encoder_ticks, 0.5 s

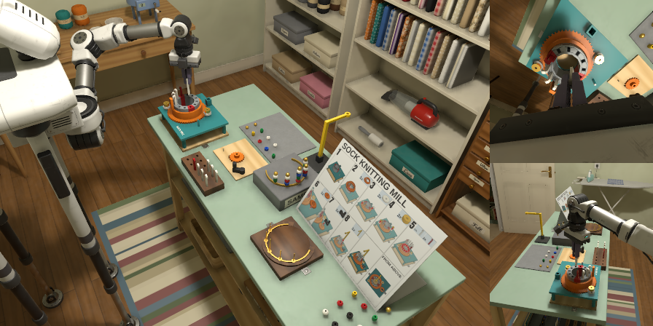R joints -74 112 74 103 64 99 -85, 674 132 217, 0 0 -100, 77 -63 0, 5. Torso joints 546. Base. Camera 179 -1167 1083, 36 62 -69, 86 -50 0
1207,3323,2895,3225,2782,3170,1078,5,546,0,0,2048

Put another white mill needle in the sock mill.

1177,3308,2931,3204,2813,3151,1041,0,546,0,0,2048
